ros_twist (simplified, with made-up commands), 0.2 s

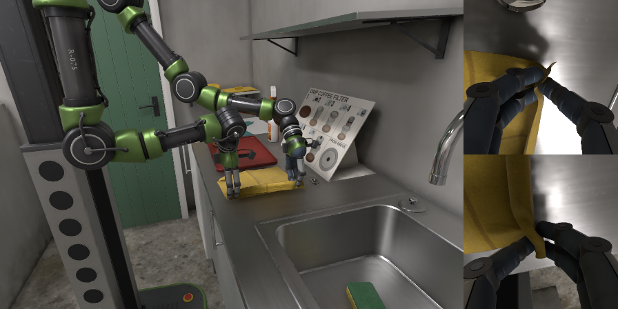R 374 -120 35, 1 -17 -99, 9 -98 17, 0, tips 0 -9 145, 12 4 147, -12 3 147. L 595 -100 35, 1 -17 -99, 9 -98 17, 0, tips 0 6 146, 12 -7 147, -12 -6 148. Base. Camera 289 -860 453, 12 92 -36, 99 -15 -6

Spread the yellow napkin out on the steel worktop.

right_twist: {linear: {x: 0.002, y: -0.037, z: -0.034}, angular: {x: 0.30, y: 0.00, z: 0.00}}
right_gripper: {position: 0.000}
right_thumb: {thumb_x: 0.000, thumb_y: 0.000, thumb_z: 0.000}
right_index: {index_x: 0.000, index_y: 0.000, index_z: 0.000}
right_middle: {middle_x: 0.000, middle_y: 0.000, middle_z: 0.000}
left_twist: {linear: {x: 0.004, y: -0.034, z: -0.035}, angular: {x: 0.30, y: 0.00, z: 0.00}}
left_gripper: {position: 0.000}
left_thumb: {thumb_x: 0.000, thumb_y: 0.000, thumb_z: 0.000}
left_index: {index_x: 0.000, index_y: 0.000, index_z: 0.000}
left_middle: {middle_x: 0.000, middle_y: 0.000, middle_z: 0.000}
cmd_vel: {linear: {x: 0.000, y: 0.000}, angular: {z: 0.00}}
